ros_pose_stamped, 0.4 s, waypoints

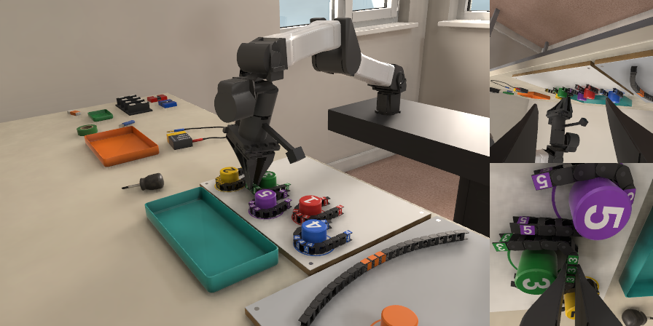R 589 -178 26, 12 -29 -95, 99 -3 13, 11. L 265 148 107, 53 -61 -59, 60 76 -25, 75. Camera 982 477 392, -46 -80 -39, -85 52 -6
right_pose: {position: {x: 0.5890, y: -0.1784, z: 0.0264}, orientation: {x: 0.715, y: 0.681, z: -0.057, w: 0.148}}
right_gripper: {position: 0.0113}
left_pose: {position: {x: 0.2649, y: 0.1484, z: 0.1065}, orientation: {x: 0.237, y: 0.860, z: -0.250, w: 0.377}}
left_gripper: {position: 0.0750}

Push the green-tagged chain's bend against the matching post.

right_pose: {position: {x: 0.5917, y: -0.1798, z: 0.0299}, orientation: {x: 0.718, y: 0.678, z: -0.053, w: 0.151}}
right_gripper: {position: 0.0245}
left_pose: {position: {x: 0.2648, y: 0.1482, z: 0.1066}, orientation: {x: 0.238, y: 0.860, z: -0.250, w: 0.377}}
